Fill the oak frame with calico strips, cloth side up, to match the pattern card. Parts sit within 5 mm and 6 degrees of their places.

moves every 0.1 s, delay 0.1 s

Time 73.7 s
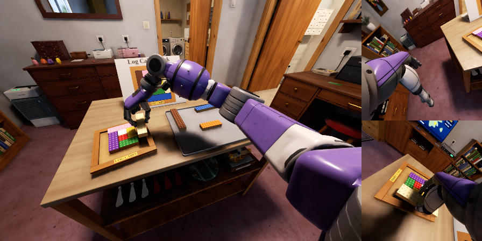C538 R458578350500600499408500461028t514524624i523567626m506567625r489543555e542548330 L379535249500600500558500419096t515512623i521394624m504394625r488393622e392533170 E465537

R498502501501498500500
R500500500
hold
R501500500500500500500
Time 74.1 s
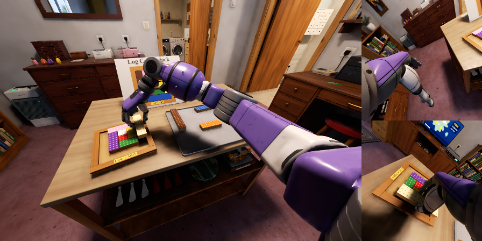C538 R456579350500600500411500455028t514524624i523567626m506567625r489543555e539549330 L379535249500600500558500419096t515512623i521394624m504394625r488393622e392533170 E465537

hold
R500501500
R500505500499499500500
R500510500498498499500
R499511500
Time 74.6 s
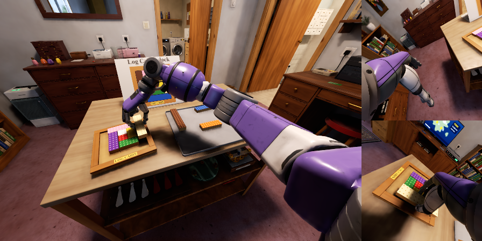C538 R456580350500600500411500455028t514524624i523567626m506567625r489543555e539549330 L379535249500600500558500419096t515512623i521394624m504394625r488393622e392533170 E465537

R499509500
R497505499
R495502498t501528491i499485495m500486495
R496501498
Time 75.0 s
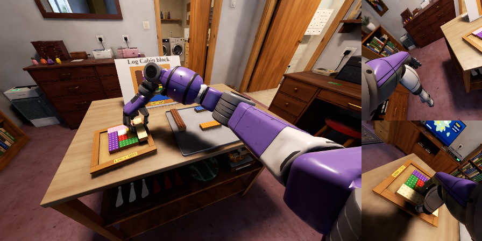C538 R456584350501600498411500454028t514524624i523567626m506567625r489543555e537550330 L379535249500600500558500419096t515512623i521394624m504394625r488393622e392533170 E465537

R498500499500500501500
R501501500497500506500
R503502501495500511500e514508500
R505504502494500513500
